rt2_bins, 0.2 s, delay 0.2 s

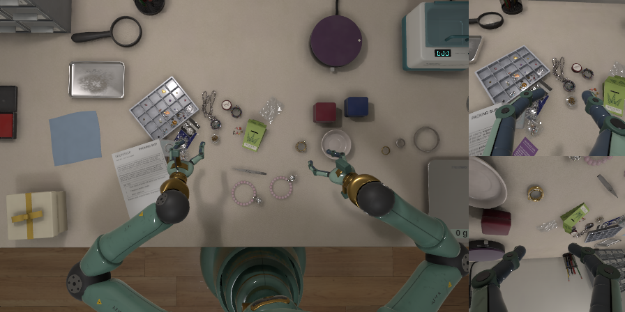R 425 -110 130, 49 41 -77, -50 85 14, 40, tips 0 -26 97, 0 25 97. L 458 204 134, 77 -6 -63, -8 -100 0, 35, tips 0 39 97, 0 -7 97. Camera 399 98 924, 4 -1 -100, 0 -100 1

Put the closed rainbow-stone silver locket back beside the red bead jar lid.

0 128 128 128 128 128 128 131 128 128 128 128 128 128 128 128 128 128 128 128 148 128 128 128 128 128 128
